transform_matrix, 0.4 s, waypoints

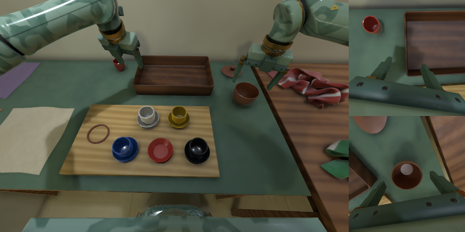R 565 -281 102, -1 0 -100, -34 -94 0, 110. L 649 167 124, 28 -6 -96, -27 -96 -2, 73. Base. Head 0 56. Camera 192 0 437, 56 0 -83, 0 -100 0
right matrix: 0.940 -0.341 -0.006 0.565 -0.341 -0.940 0.004 -0.281 -0.007 -0.001 -1.000 0.102; gripper: 0.110
left matrix: 0.920 -0.275 0.280 0.649 -0.270 -0.961 -0.057 0.167 0.285 -0.023 -0.958 0.124; gripper: 0.073
base: 0.000 0.000 0.000
head: 0.000 0.978

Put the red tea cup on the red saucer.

right matrix: 0.940 -0.342 -0.007 0.565 -0.342 -0.940 0.003 -0.281 -0.008 -0.001 -1.000 0.102
left matrix: 0.889 -0.128 0.439 0.759 -0.120 -0.992 -0.047 0.270 0.442 -0.011 -0.897 0.114
